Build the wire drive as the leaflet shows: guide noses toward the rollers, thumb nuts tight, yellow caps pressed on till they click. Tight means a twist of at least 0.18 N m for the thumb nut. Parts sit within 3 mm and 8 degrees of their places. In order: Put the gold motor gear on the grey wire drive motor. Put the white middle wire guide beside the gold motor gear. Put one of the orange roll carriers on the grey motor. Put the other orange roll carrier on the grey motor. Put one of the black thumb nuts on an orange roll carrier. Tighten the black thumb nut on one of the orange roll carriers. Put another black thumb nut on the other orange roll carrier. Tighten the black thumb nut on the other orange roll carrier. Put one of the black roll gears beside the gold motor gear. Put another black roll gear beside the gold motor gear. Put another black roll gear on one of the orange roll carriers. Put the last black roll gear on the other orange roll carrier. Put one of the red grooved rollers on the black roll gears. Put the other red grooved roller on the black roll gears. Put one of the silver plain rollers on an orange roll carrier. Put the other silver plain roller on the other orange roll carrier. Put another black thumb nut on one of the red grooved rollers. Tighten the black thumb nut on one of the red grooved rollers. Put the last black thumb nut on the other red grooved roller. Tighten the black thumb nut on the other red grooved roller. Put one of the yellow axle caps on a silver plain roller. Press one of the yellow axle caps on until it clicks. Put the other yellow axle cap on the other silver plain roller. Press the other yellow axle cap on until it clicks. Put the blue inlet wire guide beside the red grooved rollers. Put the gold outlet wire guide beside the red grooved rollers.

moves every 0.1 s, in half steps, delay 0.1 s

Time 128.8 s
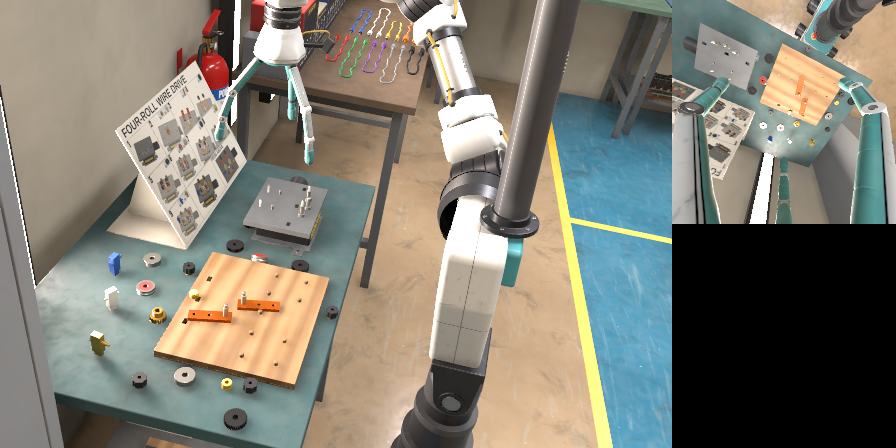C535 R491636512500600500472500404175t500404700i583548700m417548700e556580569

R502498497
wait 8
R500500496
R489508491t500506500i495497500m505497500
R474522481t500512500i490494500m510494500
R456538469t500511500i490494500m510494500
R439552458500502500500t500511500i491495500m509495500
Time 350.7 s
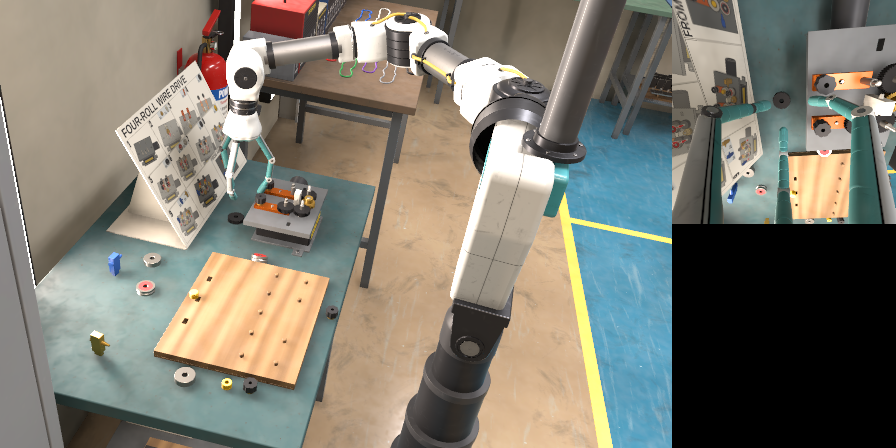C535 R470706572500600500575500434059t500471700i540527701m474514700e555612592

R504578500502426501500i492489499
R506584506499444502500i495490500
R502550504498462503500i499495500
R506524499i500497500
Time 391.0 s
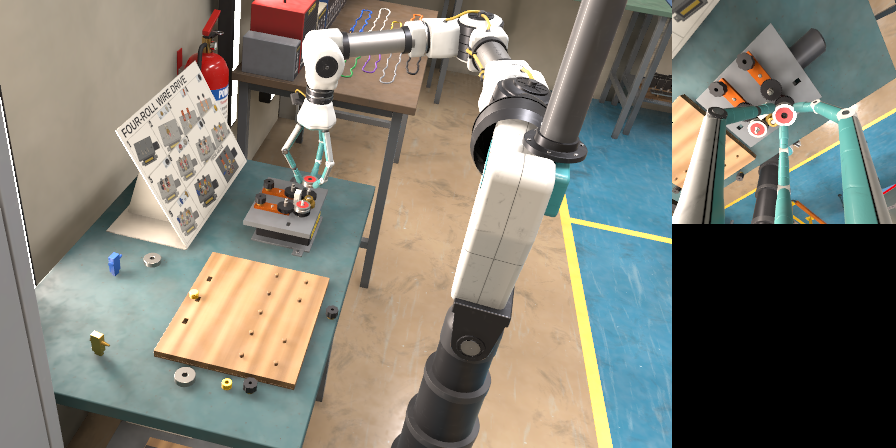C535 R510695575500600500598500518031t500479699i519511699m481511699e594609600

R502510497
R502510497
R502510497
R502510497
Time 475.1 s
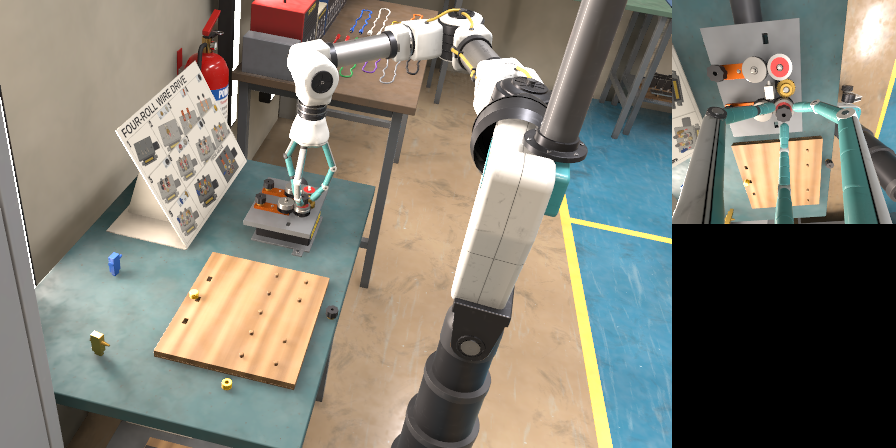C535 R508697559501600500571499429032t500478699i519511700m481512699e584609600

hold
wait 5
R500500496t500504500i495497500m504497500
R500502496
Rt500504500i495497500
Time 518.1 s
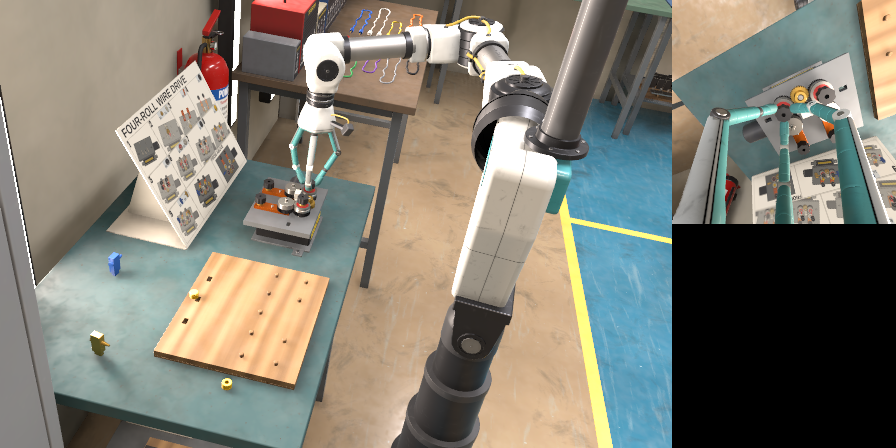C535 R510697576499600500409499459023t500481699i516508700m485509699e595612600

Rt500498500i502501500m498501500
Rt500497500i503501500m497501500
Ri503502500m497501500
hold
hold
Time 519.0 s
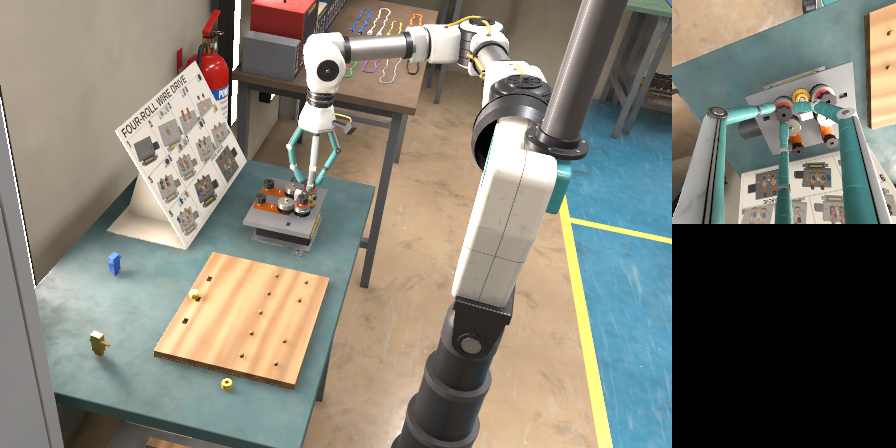C535 R510697575499600500419499442031t500478699i519511700m481511699e595612600

R502496497502364501500
R500496496502360501500
R500496496500360500500
R502498497501360498500
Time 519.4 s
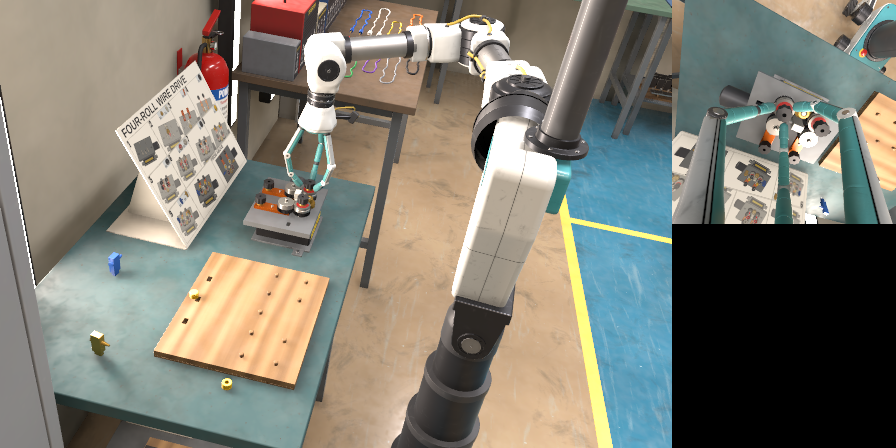C535 R510697575499600500482500402032t500478699i519511700m481511699e596611600

R501498498503360499500
R501498498502358501500
R502496497502358501500
R502496497500360500500e506496502
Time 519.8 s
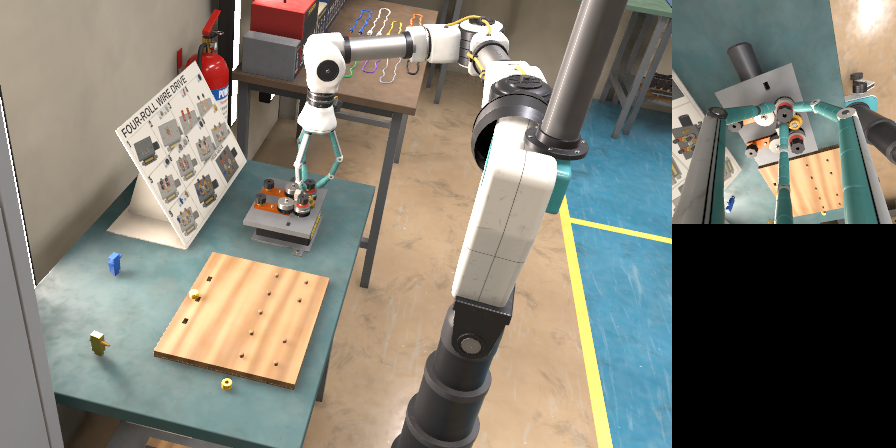C535 R510697576499600500565500424032t500478699i520511700m481511699e596612600

R500496496500360500500
R499498497502360501500
R499498497502358501500
R501498498502358501500
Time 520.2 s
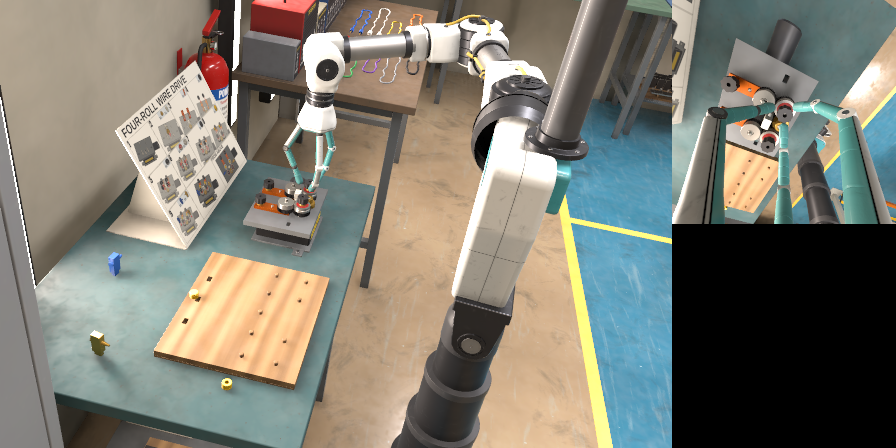C535 R510697575499600499599501484032t500478699i519511700m481511699e595612600

R502496497500360500500
R502498497500360500500
R502498497500384500500e502494501
R502498497502426501500
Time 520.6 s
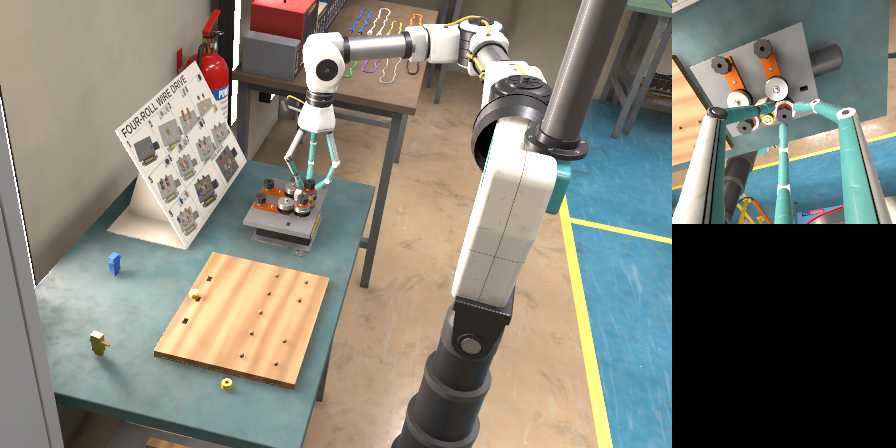C535 R510697575500600499581501559032t500478699i519511700m481511699e595612600

R501496498
R502496497500488500500
hold
hold
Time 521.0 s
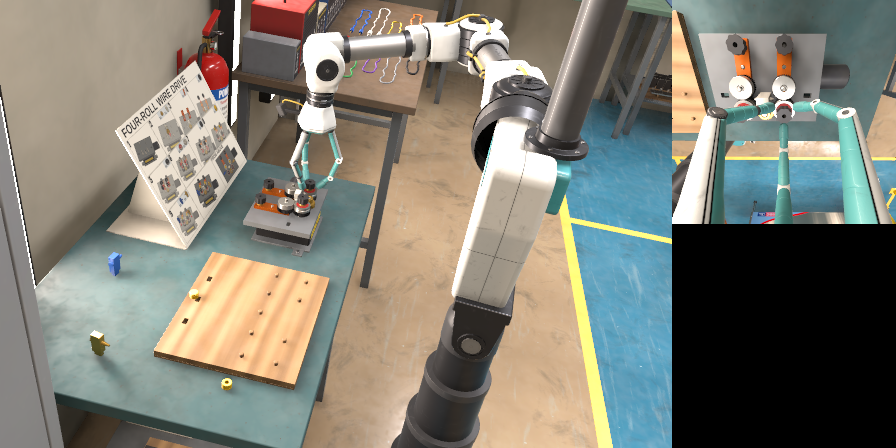C535 R511697575500600499565501576032t500478699i519511700m481511699e595611600

hold
Rt500503500i497499500m502499500
R501498498t500505500i496498500m504498500
Rt500505500i496498500
Rt500505500i496497500m504498500
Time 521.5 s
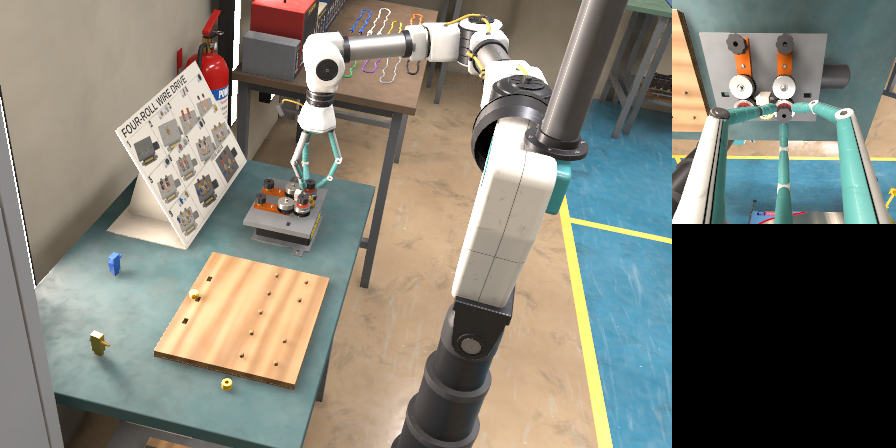C535 R511697575500600499565501576025t500482699i516509699m483509699e595611600

Rt500500499i496497500m504498500
Rt500499500i499500500m500501500
Rt500507498i492496497m507496497
Rt500514496i485491494m515491494
Rt500518494i479488491m521488492
Rm521488492
R502498497500508500500
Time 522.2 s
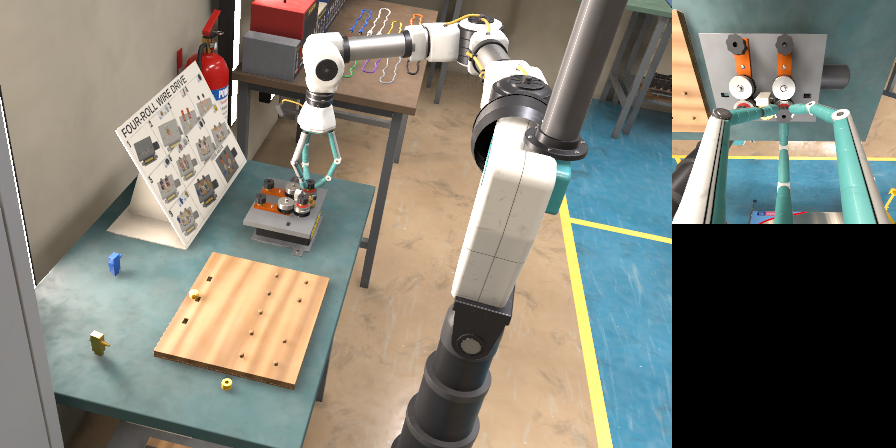C535 R510697575500600499565501576019t500485699i513507699m485508699e595611600

R502498497500542500500
R502498497500582500500
R501498498501614498500
R501498498501628498500i478491492m519487492
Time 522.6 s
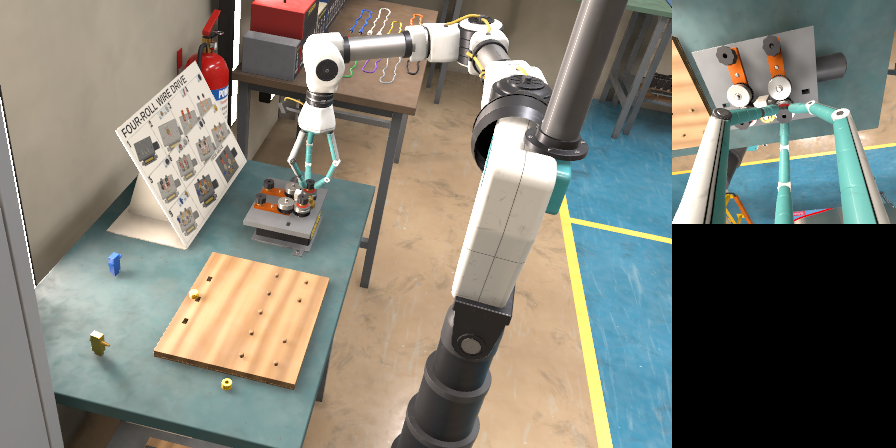C535 R510698575500600499587501549018t500485699i514506699m486509699e595611600

R501498498501634498500
R502498497500630500500
R502498497500608500500
R500498496500584500500i478492491
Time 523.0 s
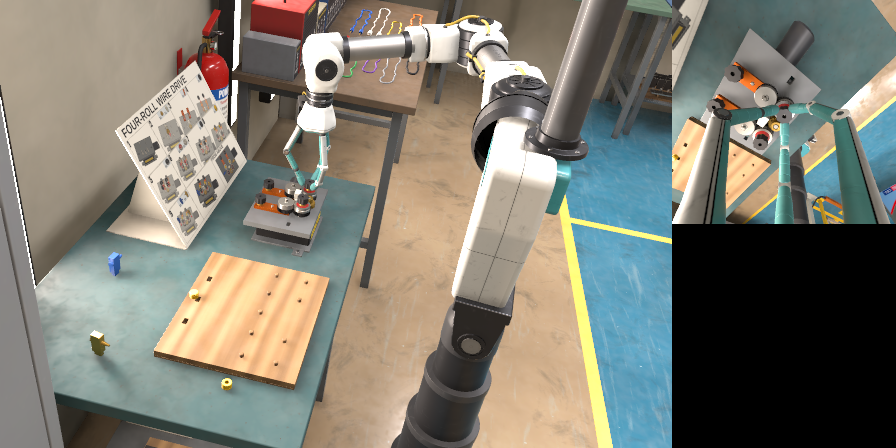C535 R510698576500600499599500486018t500485699i514507699m486509699e595612600

R500498496500564500500
R500496496500556500500
R500496496500552500500e500494500
R500496496500552500500
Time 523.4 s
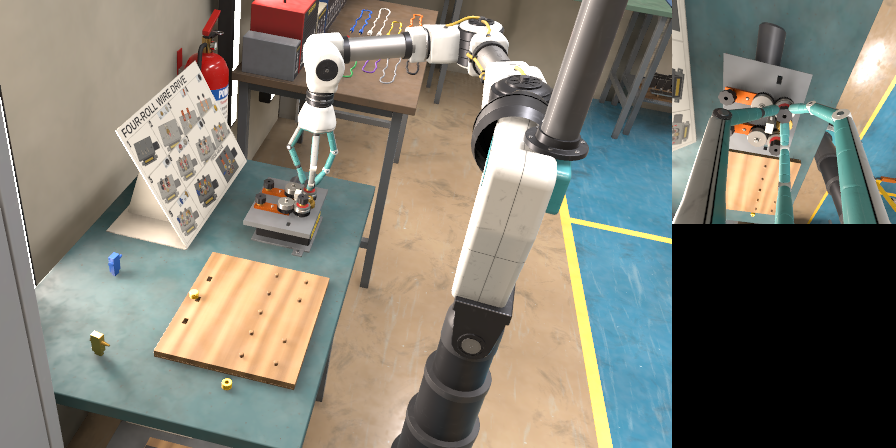C535 R511698576500600499586500450018t500485699i514507699m486509699e595612600

R500498496500552500500
R500498496500552500500t500515495i477493492m519486492
R500498496500552500500
R500496496500552500500
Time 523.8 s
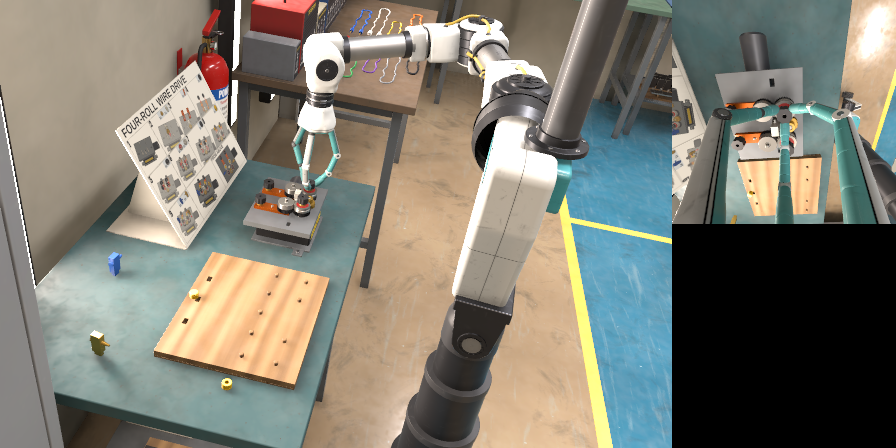C535 R511698576500600499568500427019t500485699i514507699m487510699e595611600

R500496496500552500500
R500496496500552500500i476495491m517484492
R500498496498552499500
R500498496498550499500i474497491m515483492
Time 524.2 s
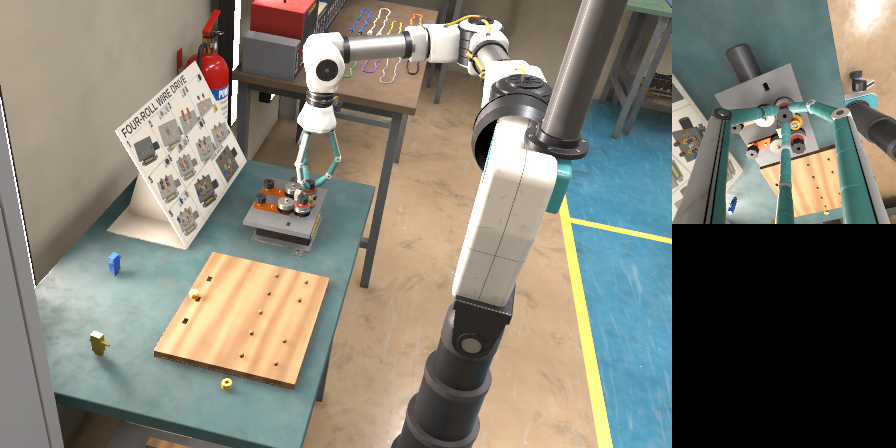C535 R510698576500600499544499410019t500486699i515506699m488511699e595612600

R500498496500540500500
R500496496500530500500i473499491m514482492
R500496496500522500500i472500491m514481492
R500496496500520500500
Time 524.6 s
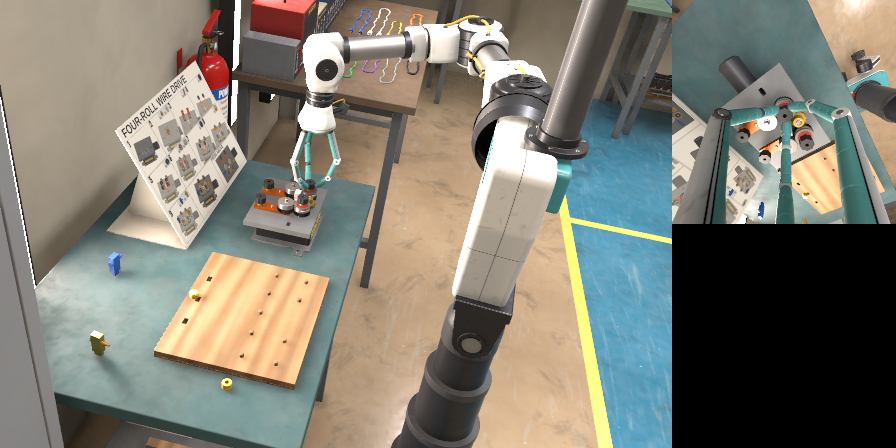C535 R511698576500600499522499402019t500485699i516505699m489511699e595612600

R500496496500518500500i471502491m513480492
R502496497500496500500
Rt501515495m513479492
hold
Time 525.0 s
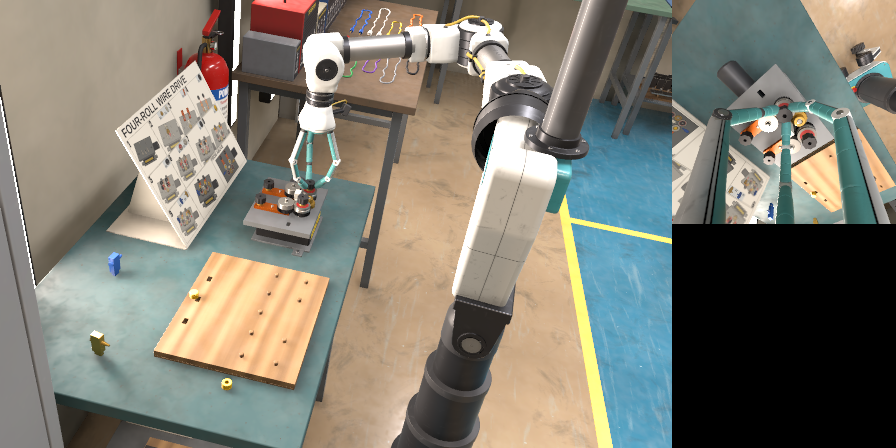C535 R511698576500600499518499402018t500485699i515505699m488511699e595612600

hold
Rt501515495m513479492
Rt501510497i484497495m510488495
Rt500502499i496500499m502497499
Rt500499500i500501500m499500500
Rt500499500i501502500m499500500
Rt500499500i501502500m498500500
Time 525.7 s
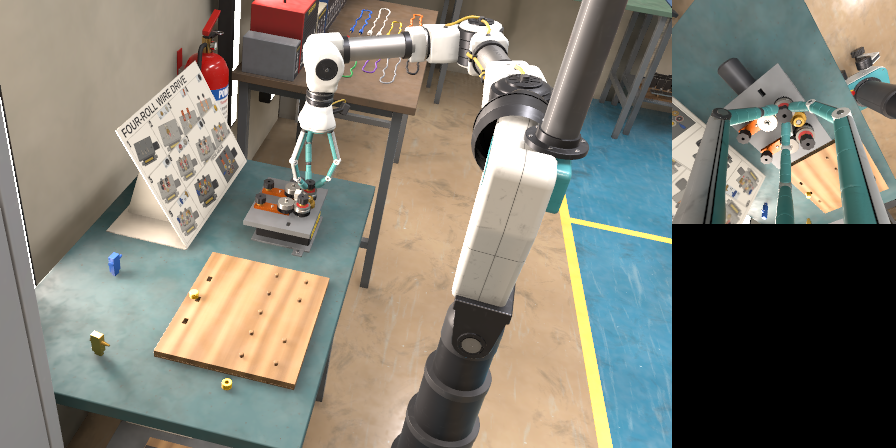C535 R511697576500600499521499402023t500483699i517506700m486512699e595612600

Rt500498500i501502500m498501500
Ri501502500m498501500
Rm499500500
R501498498t500499500i501501500
Rt500498500i500502500m499499500
R499492497m498499500
R499476494
R493458486
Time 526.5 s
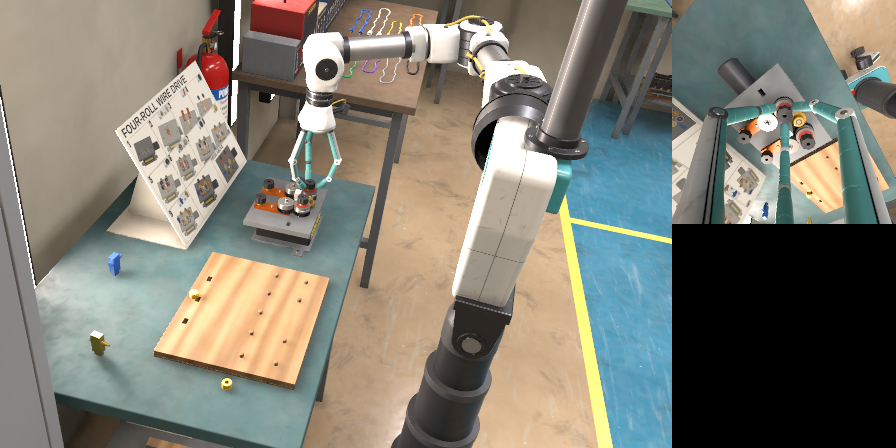C535 R511697576500600499521499402028t500480699i518510700m483511699e595612600

R476450460
R458452432
R439466406
R430482391
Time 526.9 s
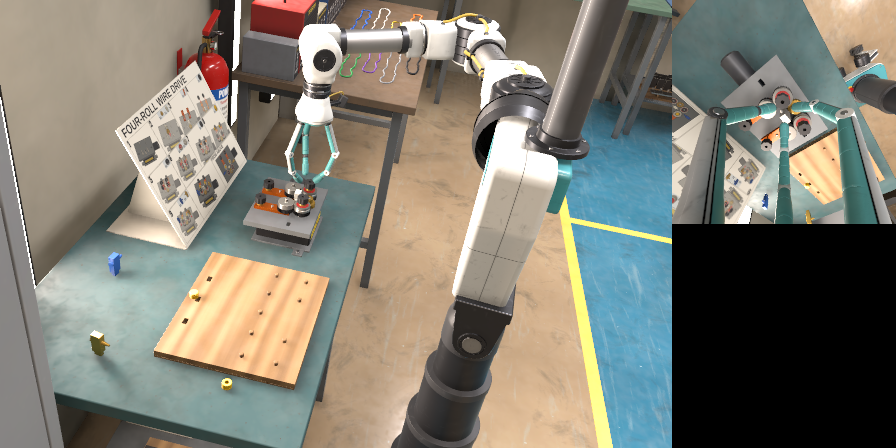C535 R507691571500600499521499402029t500479699i518510700m482511699e591611600

R426498383502498501500e382502481
R425506380e381504473
R425512380e380508468
R425516380e383514460
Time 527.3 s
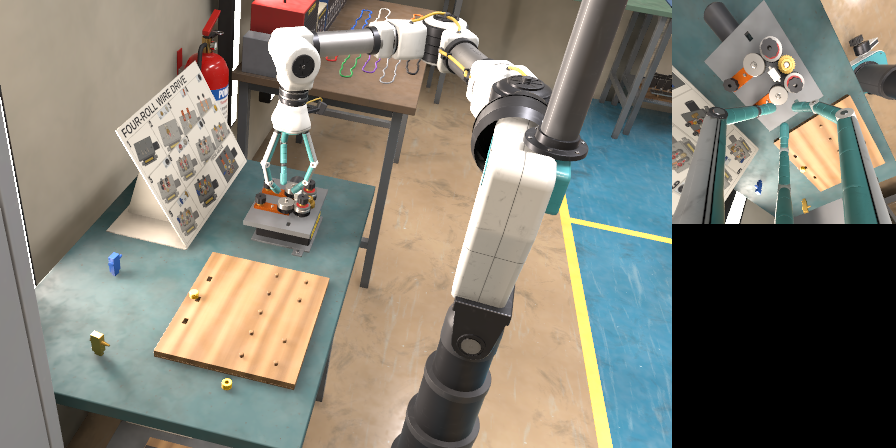C535 R495689553500600500522499402029t500479699i518510700m482511699e572612598

R426526383e385518454
R426526383
R427530384
R429534385502498501500
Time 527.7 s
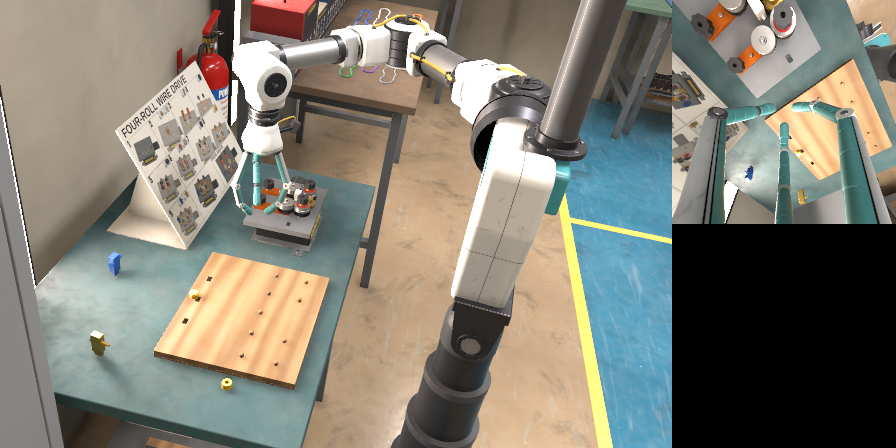C535 R482693534500600500522500402029t500479699i518510700m482511699e551614590

R428538387
R430542388
R431548389
R435552394
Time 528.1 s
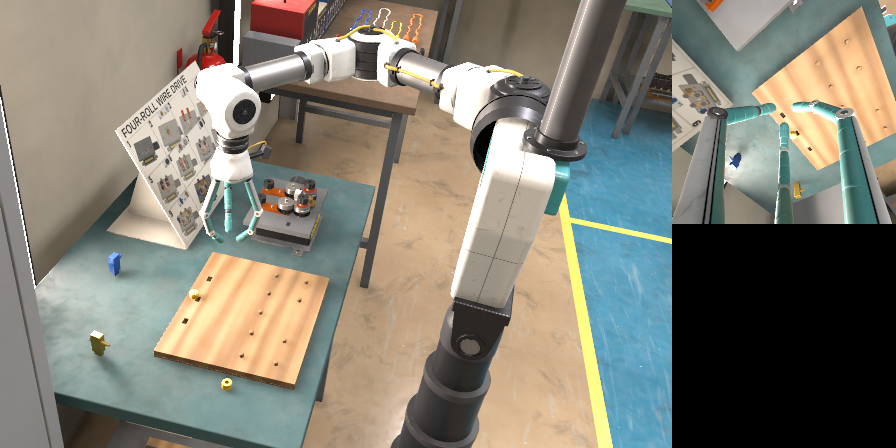C535 R469701514501600500523500403029t500479699i518510700m482511699e529619574

R443556408
R454558425
R469552449
R483544467
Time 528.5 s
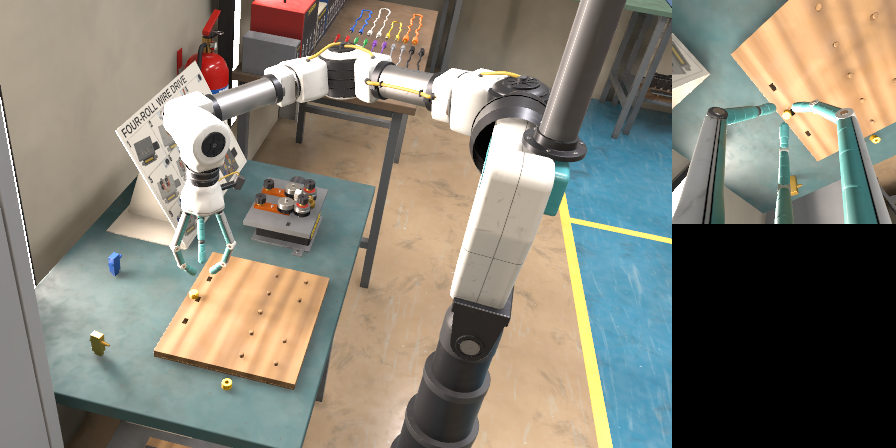C535 R460709501501600500523500403029t500479699i518510700m482511699e520624564

R492526483
R498512492
hold
hold
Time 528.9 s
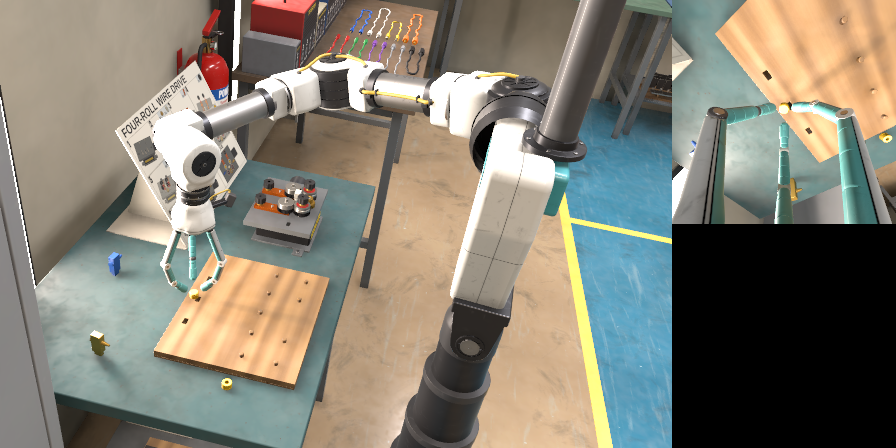C535 R457715497500600500523500403029t500479699i518510700m482511699e518627560

hold
R503506499500498500500
R503514499
R503522499500498500500
R503524499
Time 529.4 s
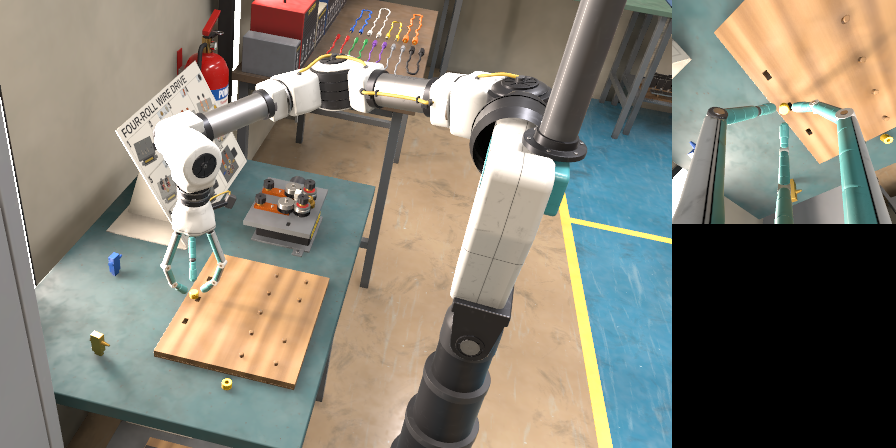C535 R458716497500600500523500403029t500479699i518510700m482511699e518628560

R503522499
R501518498
hold
hold
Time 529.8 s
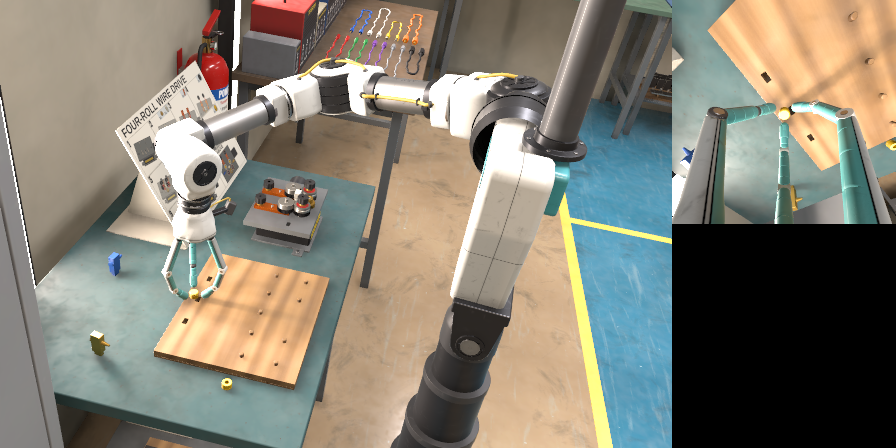C535 R458720497500600500524500403029t500479699i518510700m482511699e519630560

hold
hold
Rt500504501i495498500m503497501
hold
Rt500504500i495498500m504497500
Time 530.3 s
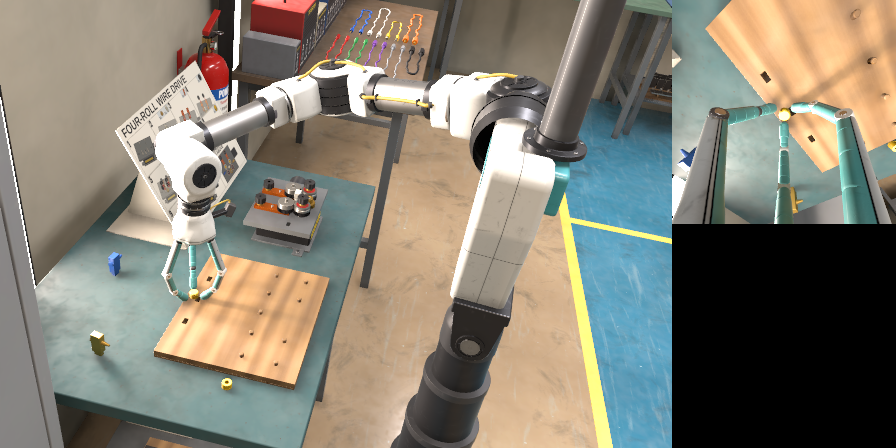C535 R458721497500600500524500403024t500482700i516509700m484509700e518630559

Rt500506500i495497500m506497500
Rt500506500i495497500
Rt500501500i499499500m501500500
Rt500504498i493496497m507496497
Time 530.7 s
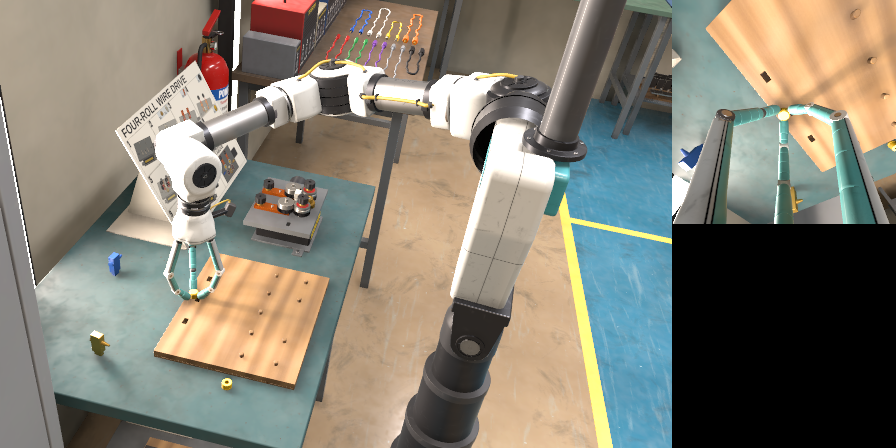C535 R458720497500600500524500403016t500486700i512507700m487507701e518630559

Rt500509496i487493494m513492494
Rt500513495i483490493m517490493
Ri485491493
hold
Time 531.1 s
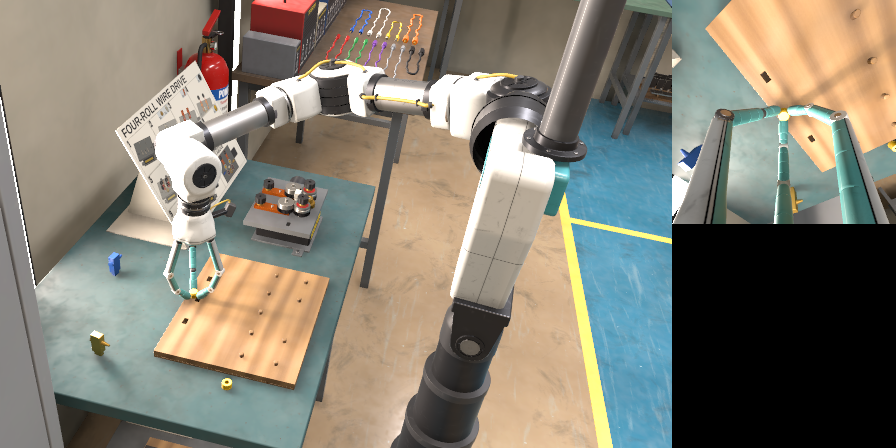C535 R458720497500600500524500403013t500488699i510507699m488506699e518630559

Rt500511496i485490493
Ri486490494
hold
hold
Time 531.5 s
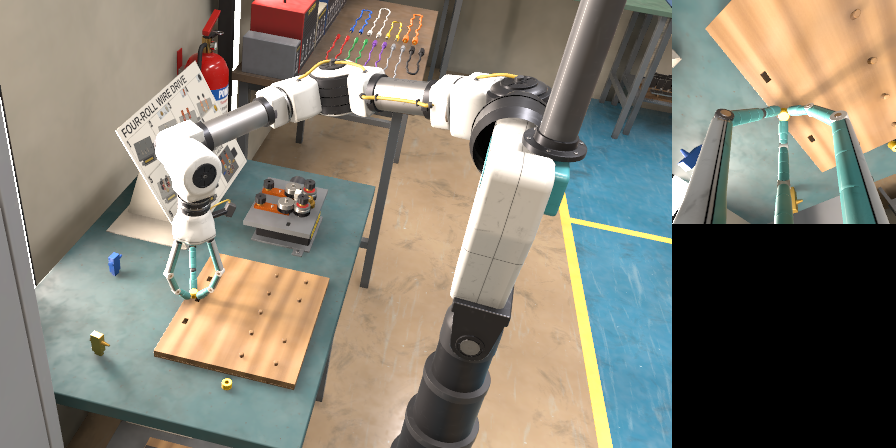C535 R458720497500600500524500403012t500488699i510507699m488506699e518630559

R505478503
R511458509500504500500m517492493e510472521
R523434531500510500500e525462542
R537424553500518500500e540458559
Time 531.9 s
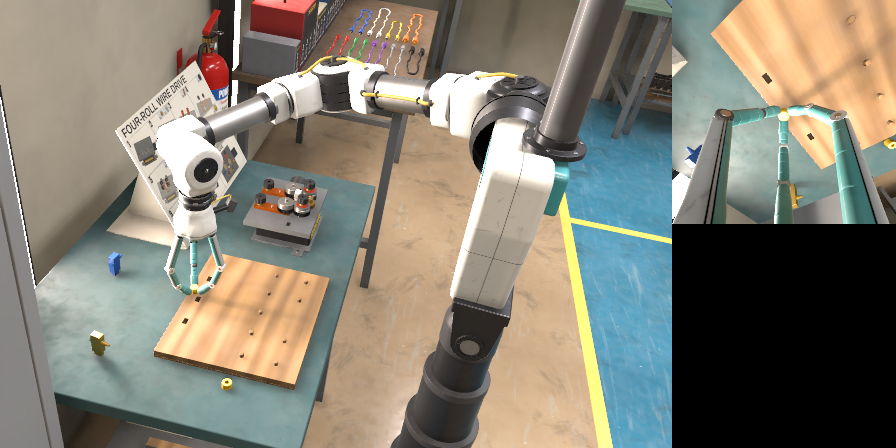C535 R458717498500600500523500403012t500488699i510507699m488506699e519629560

R553420577500524500500
R562424592500528500500
R570430602500528500500
R572438606501528498500
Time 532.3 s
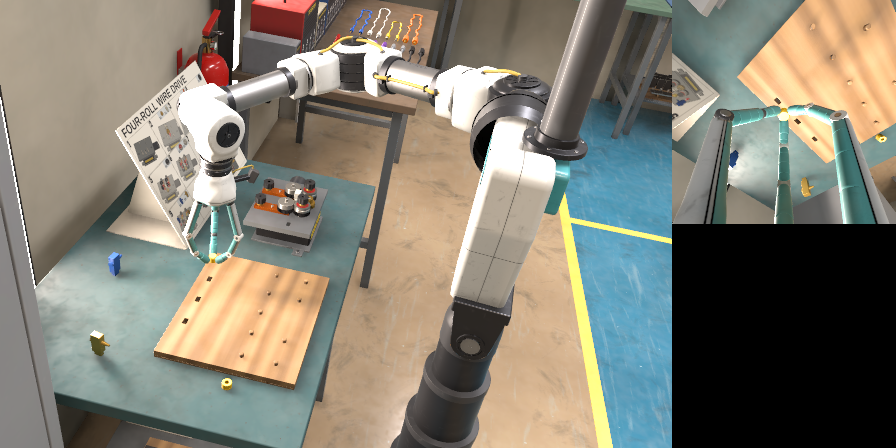C535 R466705511499600500510500400012t500488699i510506699m488507699e527622572

R574444610501530498500
R575450613501530498500
R576456614501530498500
R576460614499530497500
